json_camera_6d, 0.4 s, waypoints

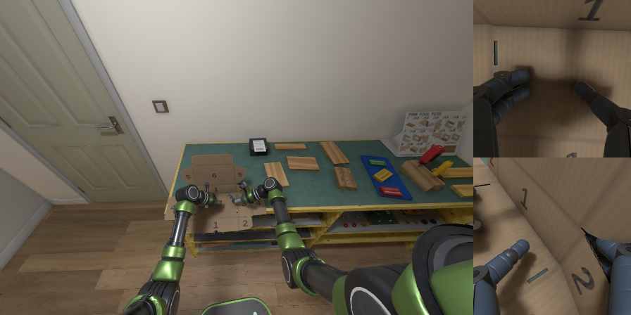R -16 182 942, -68 -6 73, 48 -79 39, 54, tips 0 -36 145, 12 35 147, -12 35 146. L -145 248 910, -5 42 91, 100 2 5, 53, tips 0 35 146, 12 -35 146, -12 -35 146. Base. Camera 840, 0 -71 -71
{"right": {"position": [-0.016, 0.182, 0.942], "rotation": [-0.548, -0.616, -0.566, 0.481, -0.785, 0.390], "gripper": 0.054, "thumb": [0.000, -0.036, 0.145], "index": [0.012, 0.035, 0.147], "middle": [-0.012, 0.035, 0.146]}, "left": {"position": [-0.145, 0.248, 0.910], "rotation": [-0.002, -0.909, 0.417, 0.999, 0.021, 0.051], "gripper": 0.053, "thumb": [0.000, 0.035, 0.146], "index": [0.012, -0.035, 0.146], "middle": [-0.012, -0.035, 0.146]}, "base": [0.000, 0.000, 0.000]}

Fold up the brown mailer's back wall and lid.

{"right": {"position": [-0.018, 0.202, 0.957], "rotation": [-0.573, -0.482, -0.663, 0.470, -0.856, 0.217], "gripper": 0.041, "thumb": [0.000, -0.036, 0.145], "index": [0.012, 0.032, 0.146], "middle": [-0.012, 0.032, 0.146]}, "left": {"position": [-0.145, 0.258, 0.920], "rotation": [-0.004, -0.907, 0.421, 0.998, 0.021, 0.055], "gripper": 0.061, "thumb": [0.000, 0.042, 0.147], "index": [0.012, -0.035, 0.146], "middle": [-0.012, -0.037, 0.148]}, "base": [0.000, 0.000, 0.000]}
